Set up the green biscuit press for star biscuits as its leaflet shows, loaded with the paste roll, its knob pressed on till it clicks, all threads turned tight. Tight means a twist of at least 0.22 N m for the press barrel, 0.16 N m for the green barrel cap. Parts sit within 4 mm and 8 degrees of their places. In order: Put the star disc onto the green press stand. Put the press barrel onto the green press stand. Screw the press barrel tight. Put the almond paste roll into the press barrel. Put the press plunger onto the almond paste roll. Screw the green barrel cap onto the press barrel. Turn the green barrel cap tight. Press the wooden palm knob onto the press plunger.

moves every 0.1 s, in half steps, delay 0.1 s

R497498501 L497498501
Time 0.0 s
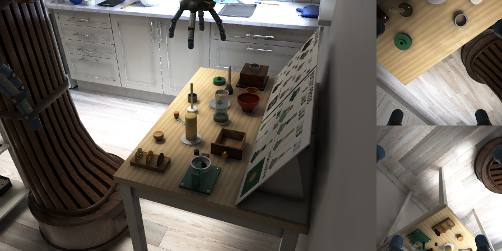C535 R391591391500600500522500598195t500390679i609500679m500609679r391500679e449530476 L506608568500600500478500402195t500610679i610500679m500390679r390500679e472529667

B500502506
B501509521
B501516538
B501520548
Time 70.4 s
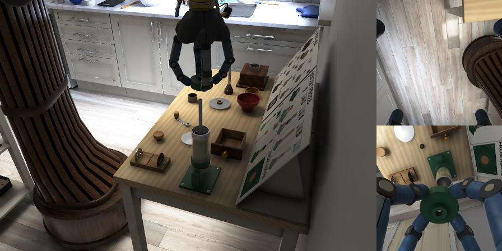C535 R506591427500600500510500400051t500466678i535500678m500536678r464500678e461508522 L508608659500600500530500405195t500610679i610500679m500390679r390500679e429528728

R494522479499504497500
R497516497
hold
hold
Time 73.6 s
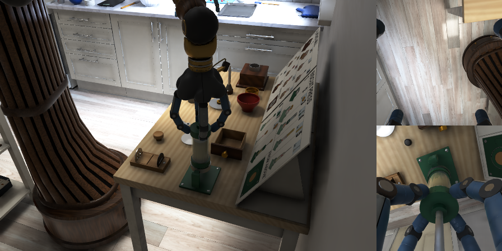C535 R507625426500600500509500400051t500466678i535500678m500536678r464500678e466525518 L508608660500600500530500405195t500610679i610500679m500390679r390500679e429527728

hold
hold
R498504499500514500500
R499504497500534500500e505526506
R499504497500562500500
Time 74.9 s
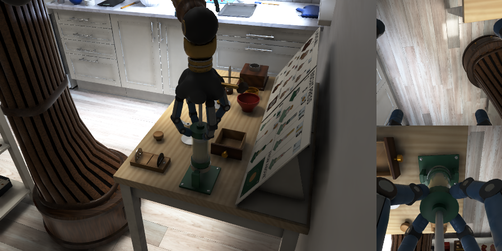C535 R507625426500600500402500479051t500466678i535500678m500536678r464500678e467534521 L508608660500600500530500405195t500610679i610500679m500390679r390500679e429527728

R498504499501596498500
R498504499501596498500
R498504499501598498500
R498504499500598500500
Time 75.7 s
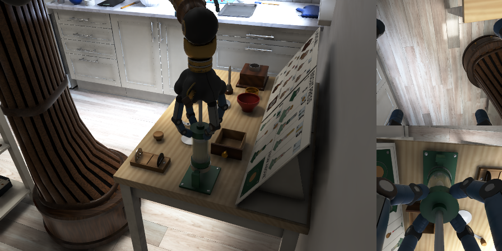C535 R506625426500600499470501595051t500466678i535500678m500536678r464500678e468538522 L508608660500600500530500405195t500610679i610500679m500390679r390500679e429527728

R498504499501596498500
R498504499502596501500
R500504500502596501500
R500504500501596498500
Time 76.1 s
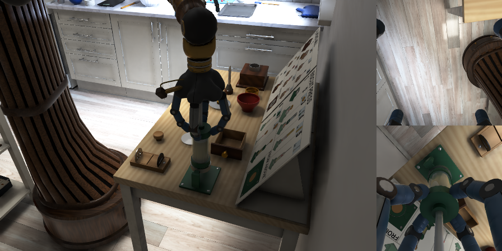C535 R506625426500600500541500591051t500466678i535500678m500536678r464500678e468540522 L508608660500600500530500405195t500610679i610500679m500390679r390500679e429527728

R498504499501594498500
R500504500500592500500
R500504500500592500500
R500504500501592498500
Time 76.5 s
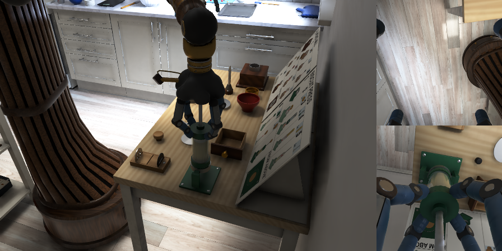C535 R506625426500600500591500542051t500466678i535500678m500536678r464500678e468541522 L508608660500600500530500405195t500610679i610500679m500390679r390500679e429527728

R498504499501594498500
R499504497501594498500
R501504498500592500500
R500504500500592500500t500522490i469500484m500468484r531499484
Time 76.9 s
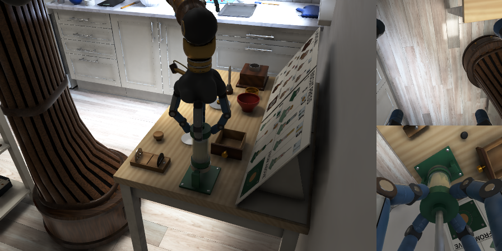C535 R506625426500600500596500473051t500466678i535500678m500536678r464500678e468542522 L508608660500600500530500405195t500610679i610500679m500390679r390500679e429527728

R498504499501592498500t500508497i489500496m500489496r511500496
R498504499501592498500t500499500i501500500m500501500r500501500
R498504499500566500500t500499500i501500500r499500500
R499504497500528500500t500498500i501500500m500501500r499500500
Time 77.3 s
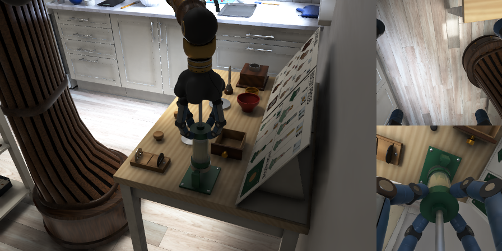C535 R506625426500600500559499419054t500464679i536500679m501538678r462500678e468543523 L508608660500600500530500405195t500610679i610500679m500390679r390500679e429527728

Rt500498500i501500500m500501500r499499500
Rt500494500i506500500m500505500r495500500
Rt500492500i509500500m500507500r492500500
R498498499500496500500i507500500m500505500
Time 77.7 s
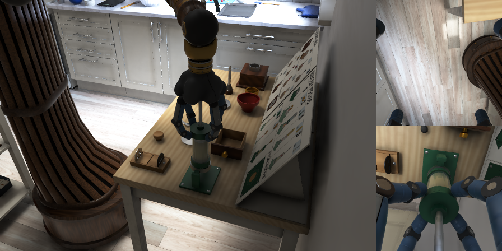C535 R507626426500600500554500416062t500459679i540500679m501541678r459500679e468543523 L508608660500600500530500405195t500610679i610500679m500390679r390500679e429527728

R498498499500464500500t500497500r497500500
R498496499500428500500
R496496499500412500500
R497496497500408500500
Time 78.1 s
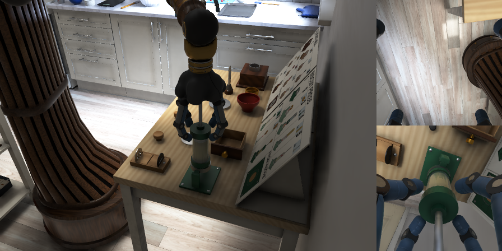C535 R507625426500600499580499440070t500454679i545500679m501545679r454500679e468542523 L508608660500600500530500405195t500610679i610500679m500390679r390500679e429527728

R499498497500408500500
R498498499500408500500
R496498499500408500500e500506494
R496498499500408500500
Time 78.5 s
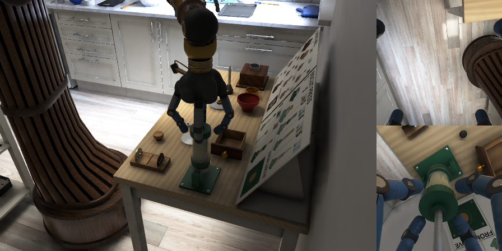C535 R507625426501600500600499507070t500454679i545500679m501545679r454500679e468541522 L508608660500600500530500405195t500610679i610500679m500390679r390500679e429528728

R498498499500408500500
R498496499500408500500
R496502499498408499500
R498500499498410499500
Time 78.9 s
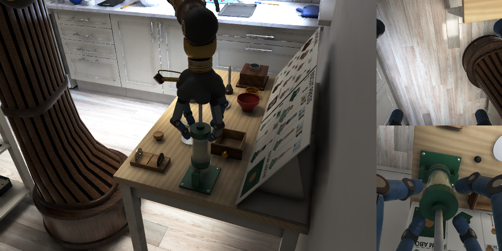C535 R507625426501600500571499570070t500454679i545500679m501545679r454500679e468540522 L508608660500600500530500405195t500610679i610500679m500390679r390500679e429528728

R498500499499410502500
R498500499499408502500
R498498499500408500500
R496498499500408500500
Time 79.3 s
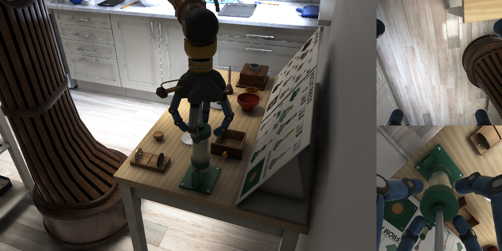C535 R507625426500600500509500600070t500454679i545500679m501545679r454500679e468538522 L508608660500600500530500405195t500610679i610500679m500390679r390500679e429528728

R496498499500408500500
R496500499500408500500
R499500497501410498500e501506496
R499500497501416498500t500503500i497500500m499497500r503500500
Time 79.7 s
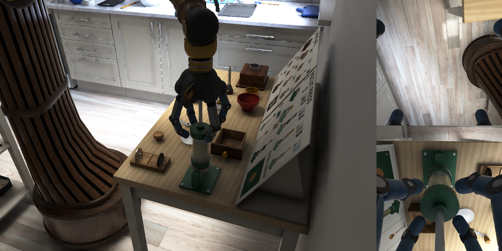C535 R507625426500600500435500576070t500454679i545500679m501545679r454500679e468537521 L508608660500600500530500405195t500610679i610500679m500390679r390500679e429528728

R496500499498438499500t500509500i491500500m499492500r508500500
R496500499498464499500t500512500i488500500m500489500r511500500
R498496499500486500500t500510500i489500500m500490500r511500500
R498498499500506500500t500506497i490500496m500490496r510500496
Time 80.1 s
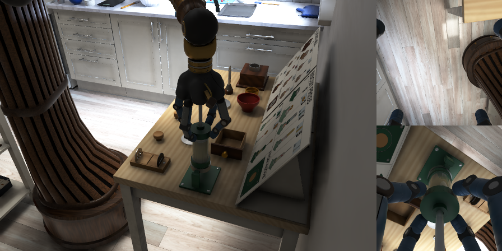C535 R507625426500600500415501552055t500464679i537500679m500538679r462500679e468536521 L508608660500600500530500405195t500610679i610500679m500390679r390500679e429527728

R498500499500544500500t500516491i475500486m501474486r523500488
R498500499500578500500t500523487i465500479m500465479r532500481
R498498499501592498500t500524487i464501479m500464479r534500481
R498496499501594498500t500526486i462501477m499462477r536500479
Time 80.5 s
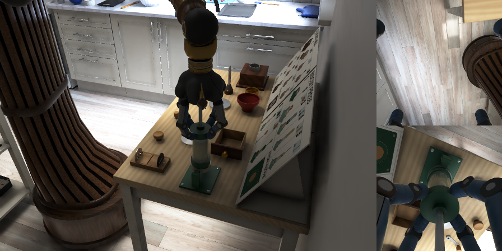C535 R507626426500600500442500581051t500465678i536499678m500536678r465500677e468538522 L508608660500600500530500405195t500610679i610500679m500390679r390500679e429527728

R498496499500594500500
R498496499500594500500m499462477
R498496499501594498500i462502477r536499479
R498496499503592499500
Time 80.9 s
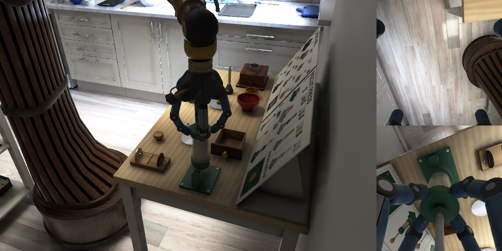C535 R507626426500600499510501600051t500465678i536499678m500536678r465500677e468540522 L508608659500600500530500405195t500610679i610500679m500390679r390500679e429527728

R498496499503592499500
R498496499500594500500
R500496500500594500500
R500496500501594498500
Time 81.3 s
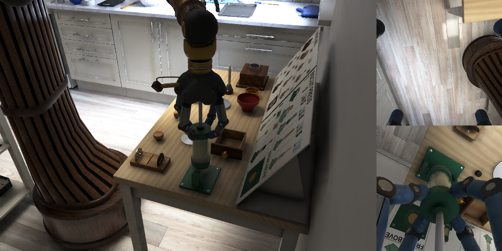C535 R506626426500600500573501569051t500465678i536499678m500536678r465500677e468541522 L508608659500600500530500405195t500610679i610500679m500390679r390500679e429527728

R500496500501594498500
R500496500501592498500
R500496500501592498500
R500496500501594498500
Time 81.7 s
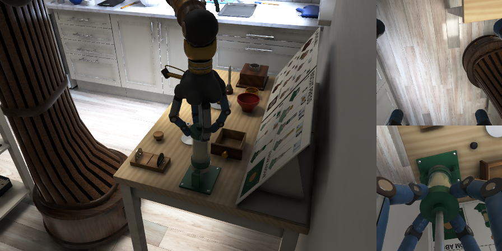C535 R506626426500600500600500504051t500465678i535499678m500536678r465500677e468542523 L508608659500600500530500405195t500610679i610500679m500390679r390500679e429527728

R500496500501594498500
R501496498501594498500t500514494i479501491m500479491r519500491
R501496498501594498500t500499500i500500501m500499500r501500500
R499496497501578498500i501500500m500501500r499500500
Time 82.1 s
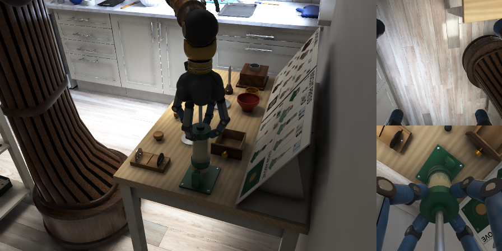C535 R506626426500600500578500437052t500464678i536499678m499536678r464499678e468543522 L508608660500600500530500405195t500610679i610500679m500390679r390500679e429527728

R498496499501542498500t500499500i501500500m500501500r499500500
R498498499t500499499i501501499m500502499r499500499
Rt500498499i502500499m500502499r499500499
Rt500494500i507501500m501506500r495500500
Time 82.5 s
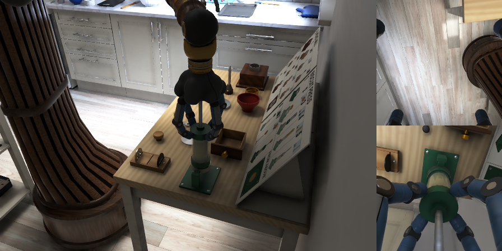C535 R507626426501600500557500418057t500462678i537499678m499538678r461499678e468543522 L508608660500600500530500405195t500610679i610500679m500390679r390500679e429527728

Rt500494501r493501501
R496500499500484500500i505501501m500505501r495501501
R496500499500448500500
R498498499500418500500
